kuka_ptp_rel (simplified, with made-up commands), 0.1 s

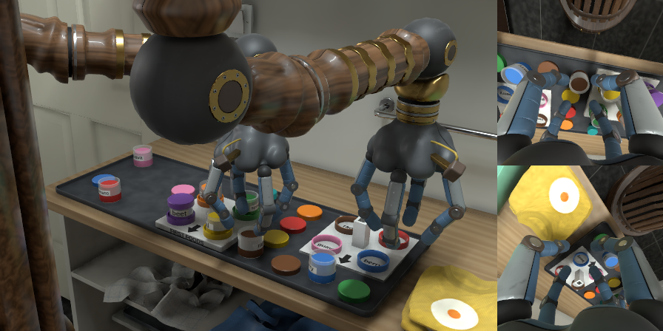R joints 18 -7 -3 99 0 -92 -105, 476 -344 123, 1 0 -100, 0 100 0, 62, tips 0 -41 179, 41 0 179, 0 41 179, -41 0 179. L joints -17 7 -26 79 3 -85 4, 461 -80 77, 0 0 -100, -78 63 0, 63, tips 0 41 179, 41 0 179, 0 -42 179, -41 0 179. Torso joints 763. Base. Camera -342 -539 571, 80 46 -39, 50 -86 1

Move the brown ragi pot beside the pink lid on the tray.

L: PTP_REL {A1 -0.14, A2 0.13, A3 -0.14, A4 -1.08, A5 0.09, A6 0.94, A7 -0.59}
L: GRIP(63.3)
